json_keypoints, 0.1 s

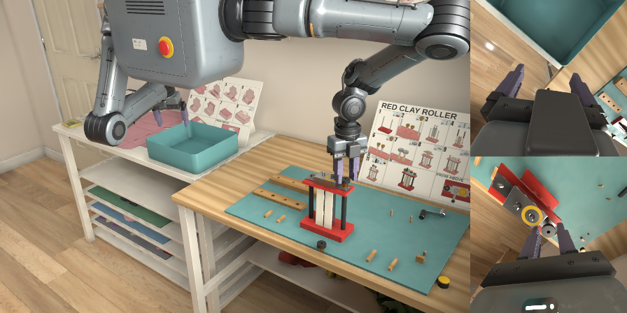R 253 -329 205, 0 0 -100, 81 -58 0, 34. L 255 382 226, 23 12 -97, 49 -87 2, 94. Base. Camera -712 -811 783, 66 61 -43, 65 -76 -7
{"right": {"points": [252.8, -329.4, 324.6, 230.8, -313.6, 204.6, 274.8, -345.3, 204.6]}, "left": {"points": [227.1, 368.3, 342.2, 283.4, 332.8, 227.2, 227.1, 431.9, 225.5]}, "base": [0.0, 0.0, 0.000]}

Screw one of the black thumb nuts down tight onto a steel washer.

{"right": {"points": [252.8, -329.3, 324.5, 243.6, -325.1, 204.5, 262.0, -333.5, 204.5]}, "left": {"points": [227.0, 368.3, 342.3, 283.3, 332.7, 227.3, 227.0, 431.8, 225.6]}, "base": [0.0, 0.1, 0.000]}
